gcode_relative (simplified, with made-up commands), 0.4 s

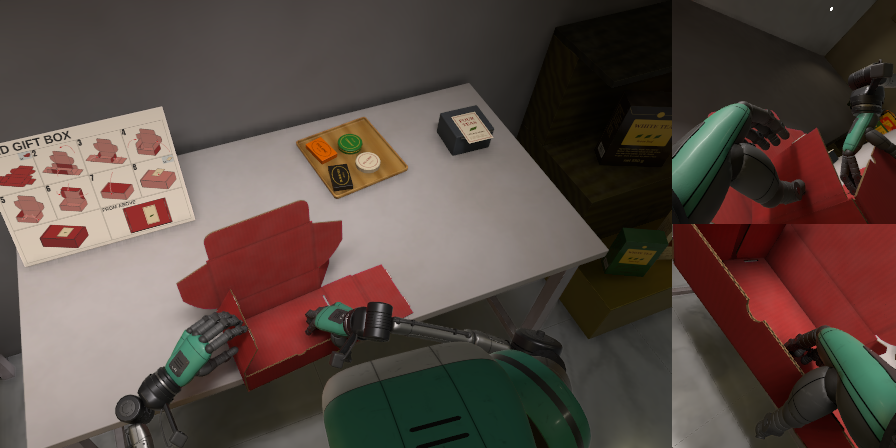R 452 -123 15, 0 1 -100, 97 26 0, 94, tips 15 -7 125, 21 102 125, 3 102 122, -12 98 122, -28 98 106. L 513 59 142, 10 -92 -39, -3 39 -92, 54, tips 15 -11 124, 21 -80 125, 4 -80 126, -12 -81 122, -27 -83 109. Base. Camera -18 216 1174, 50 -37 -78, -59 -81 1

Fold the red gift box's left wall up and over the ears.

T1 G91 G1 X0.0 Y0.0 Z0.0 A0.0 B0.0 C0.0 S92.9
T2 G91 G1 X-0.2 Y0.7 Z-10.9 A3.9 B0.5 C-0.6 S40.5
T2 M100 (thumb) 0.8 -11.5 -1.3
T2 M100 (index) 0.4 6.4 -0.5
T2 M100 (middle) 0.0 4.5 -0.5
T2 M100 (ring) 0.0 4.4 0.0
T2 M100 (little) 0.0 4.3 0.0
M100 (base) 0.0 0.1 0.0
